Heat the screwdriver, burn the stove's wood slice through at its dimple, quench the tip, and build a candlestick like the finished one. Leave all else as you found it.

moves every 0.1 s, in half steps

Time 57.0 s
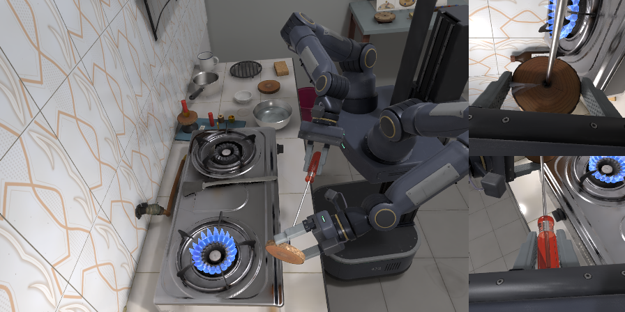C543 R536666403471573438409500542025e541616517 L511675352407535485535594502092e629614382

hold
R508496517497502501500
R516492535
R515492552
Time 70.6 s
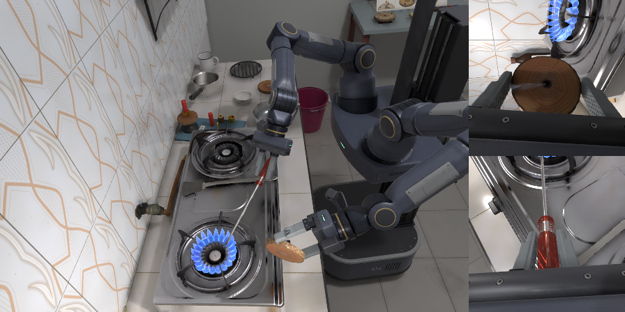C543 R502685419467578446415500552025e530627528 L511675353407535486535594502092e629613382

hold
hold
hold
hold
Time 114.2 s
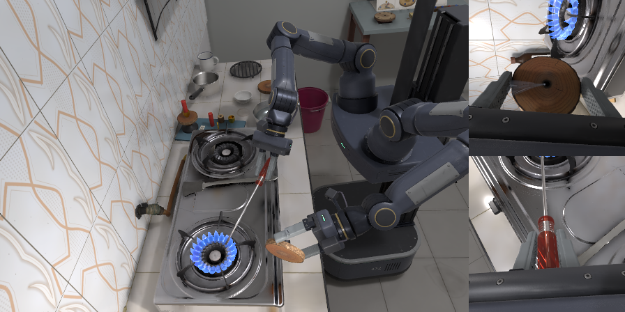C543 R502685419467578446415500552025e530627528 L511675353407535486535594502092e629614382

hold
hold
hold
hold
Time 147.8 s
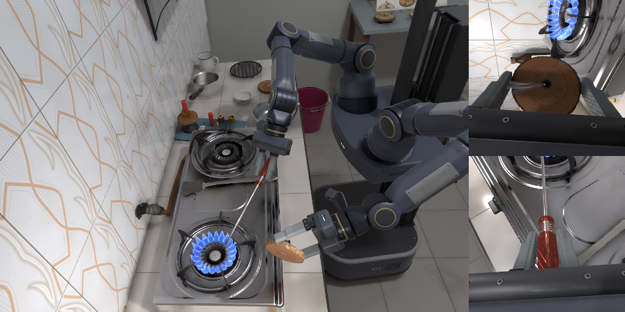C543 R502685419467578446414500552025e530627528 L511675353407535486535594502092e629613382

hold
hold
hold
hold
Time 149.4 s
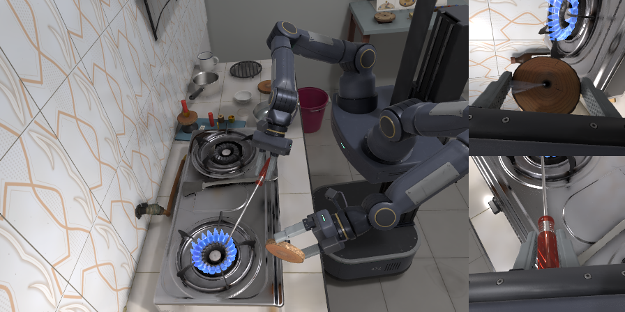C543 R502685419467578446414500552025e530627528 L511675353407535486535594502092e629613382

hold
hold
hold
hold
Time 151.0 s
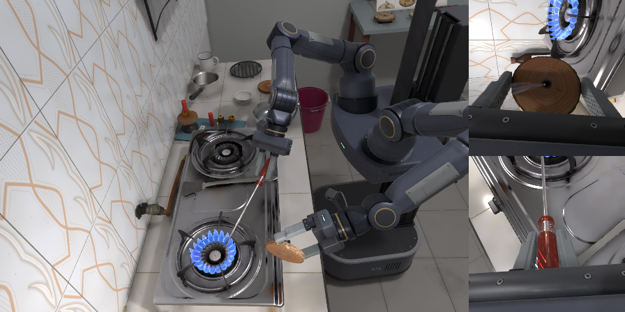C543 R502685419467578446414500552025e530627528 L511675353407535486535594502092e629613382

hold
hold
hold
hold
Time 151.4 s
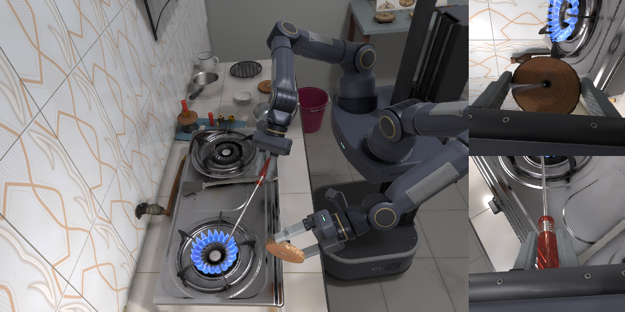C543 R502685419467578446414500552025e530627528 L511675353407535486535594502092e629613382

hold
hold
hold
hold
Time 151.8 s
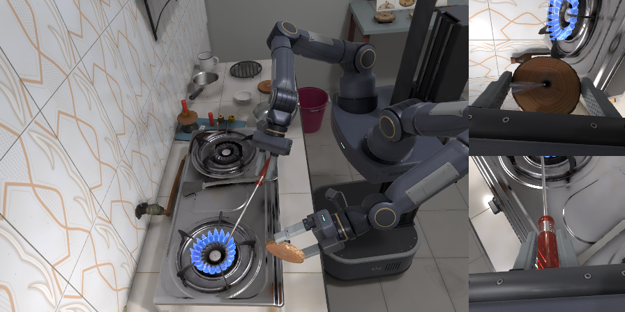C543 R502685419467578446414500552025e530627528 L511675353407535486535594502092e629613382

hold
hold
hold
hold
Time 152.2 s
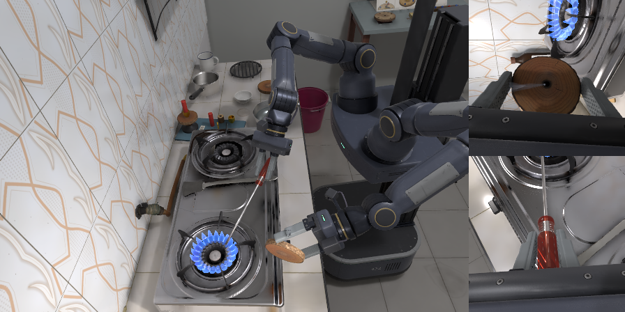C543 R502685419467578446414500552025e530627528 L511675353407535486535594502092e629613382

hold
hold
hold
hold
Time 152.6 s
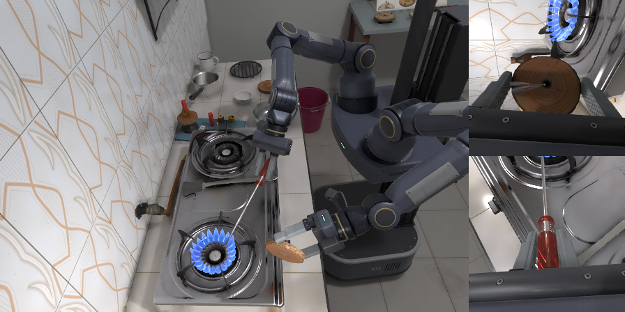C543 R502685419467578446414500552025e530627528 L511675353407535486535594502092e629613382

hold
hold
hold
hold
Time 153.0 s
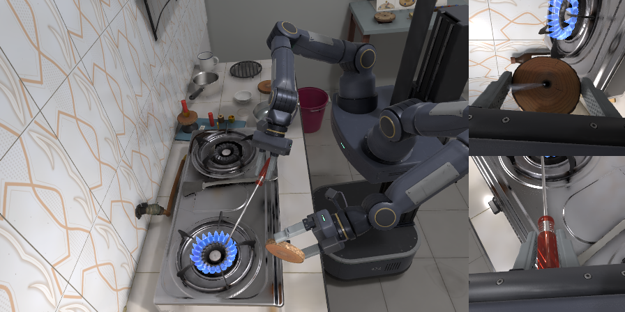C543 R502685419467578446414500552025e530627528 L511675353407535486535594502092e629613382

hold
hold
hold
hold
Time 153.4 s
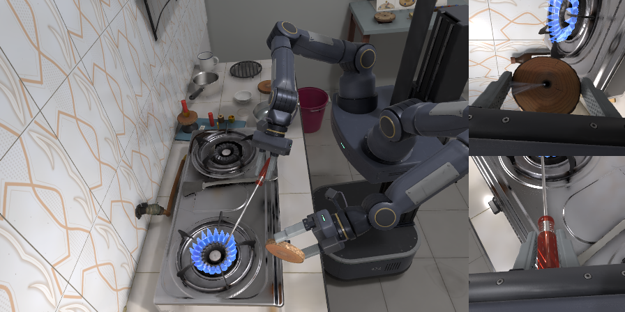C543 R502685419467578446414500552025e530627528 L511675353407535486535594502092e629613382

hold
hold
hold
hold
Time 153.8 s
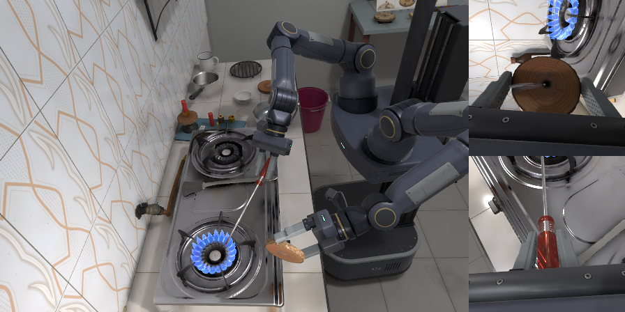C543 R502685419467578446414500552025e530627528 L511675353407535486535594502092e629613382

hold
hold
hold
hold
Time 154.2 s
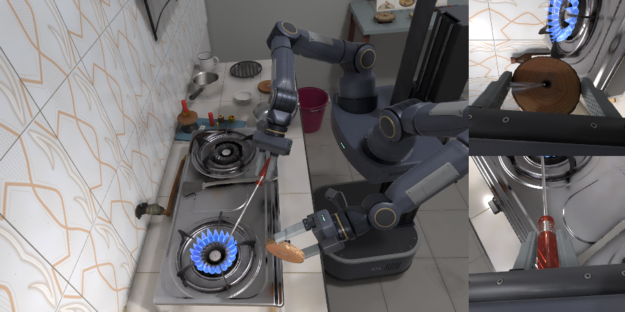C543 R502685419467578446414500552025e530627528 L511675353407535486535594502092e629613382

hold
hold
hold
hold
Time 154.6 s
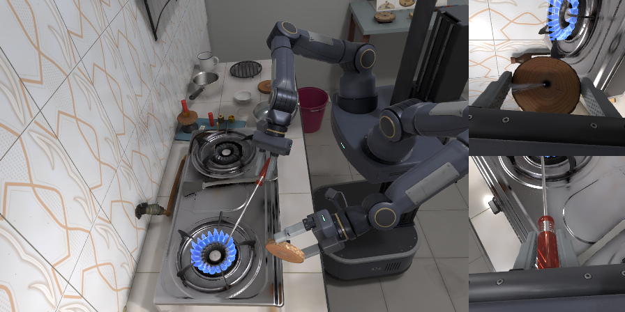C543 R502685419467578446414500552025e530627528 L511675353407535486535594502092e629613382

hold
hold
hold
hold
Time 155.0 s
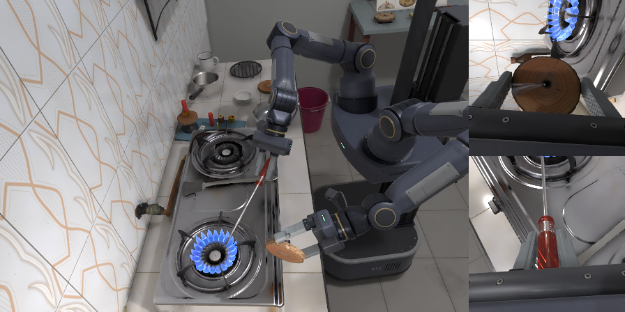C543 R502685419467578446414500552025e530627528 L511675353407535486535594502092e629613382

hold
hold
hold
hold
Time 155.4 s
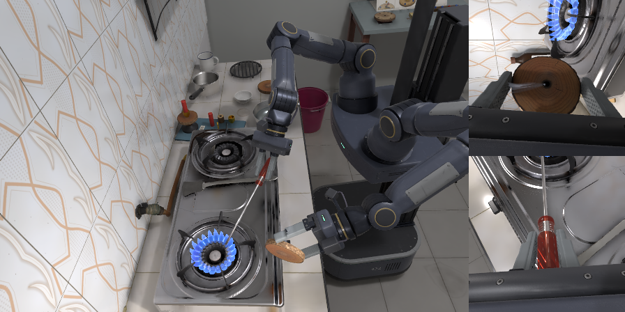C543 R502685419467578446414500552025e530627528 L511675353407535486535594502092e629613382

hold
hold
hold
hold
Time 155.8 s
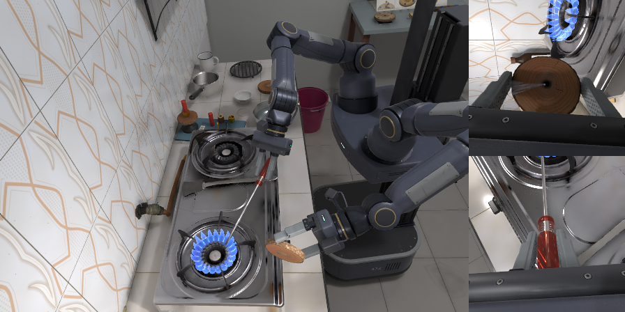C543 R502685419467578446414500552025e530627528 L511675353407535486535594502092e629613382

hold
hold
hold
hold
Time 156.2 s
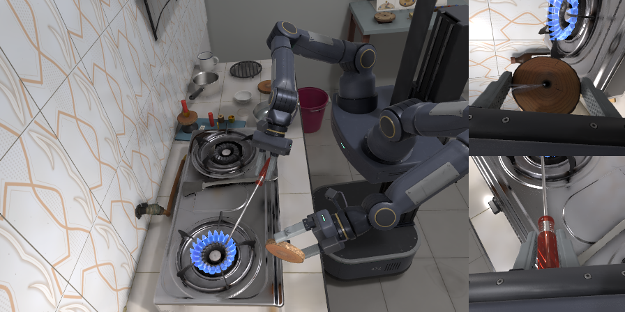C543 R502685419467578446414500552025e530627528 L511675353407535486535594502092e629613382

hold
hold
hold
hold
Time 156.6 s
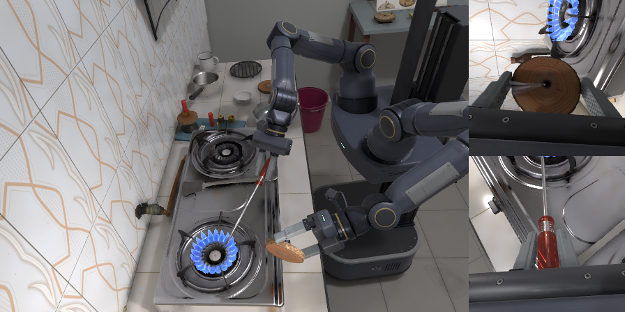C543 R502685419467578446414500552025e530627528 L511675353407535486535594502092e629613382

hold
hold
hold
hold
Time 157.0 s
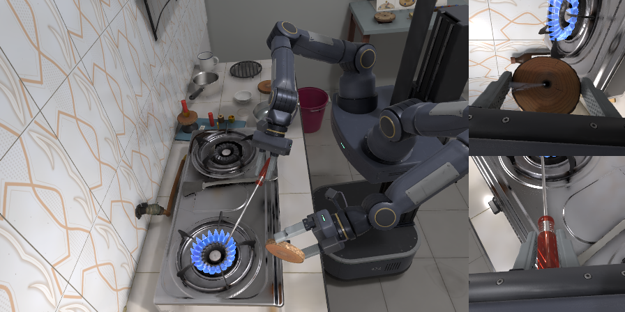C543 R502685419467578446414500552025e530627528 L511675353407535486535594502092e629613382

hold
hold
hold
R506484511
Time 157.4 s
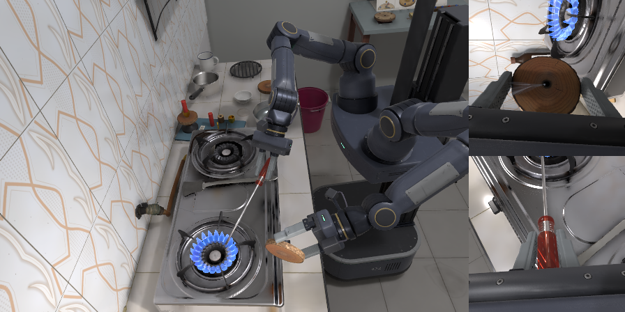C543 R502685419467578446414500552025e530627528 L511675353407535486535594502092e629613382

R516466520
R533450525500498500500
R553440524497496501500
R572446509495494502500
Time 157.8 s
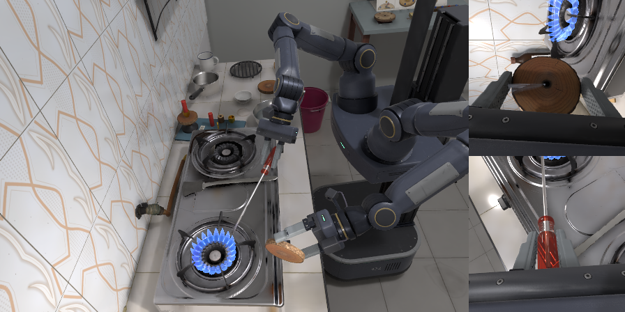C543 R509675424468577445414500551025e533620534 L511675353407535486535594502092e629613382

R586458491495494502500
R594466479495492502500
R594470477495492502500e521476481
R594470477494492504500e521478476
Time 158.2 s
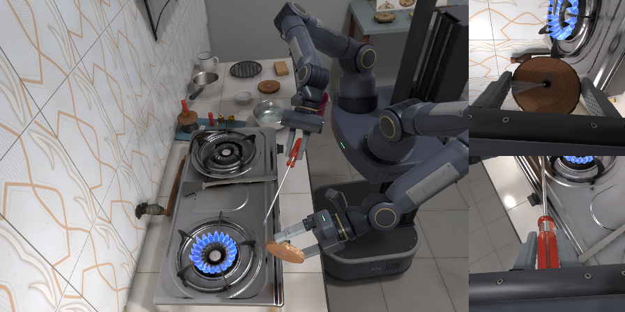C543 R528668420470575441411500546025e538613532 L511675353407535486535594502092e629614382

R585472473494492504500
R551482461
R516494452497498501500
R495504455
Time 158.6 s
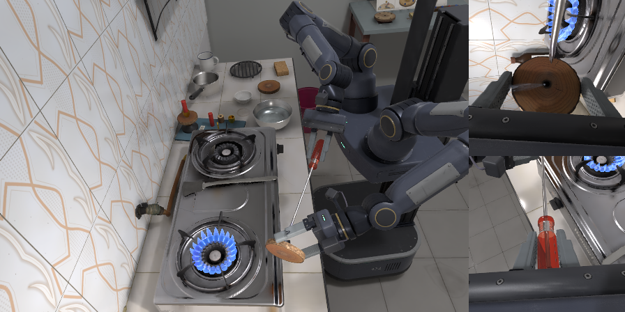C543 R540664412471573438410500543025e541611524 L511675353407535486535594502092e629614382

R490504467
R492500483
hold
hold
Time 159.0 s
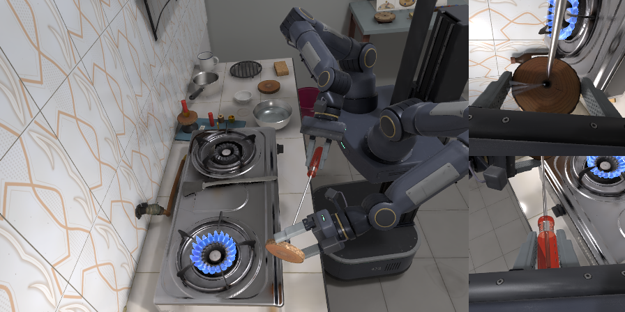C543 R538665407471572437409500543025e541614520 L511675353407535486535594502092e629614382

hold
R500498496
R498500488
R497500486
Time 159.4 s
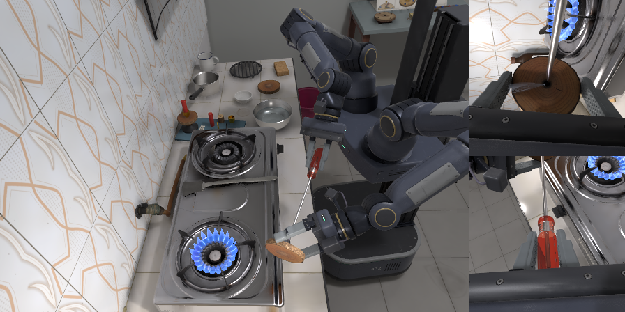C543 R538665405471572437409500542025e541614519 L511675353407535486535594502092e629614382

R495500487
R493502486
R493502486
R495498487
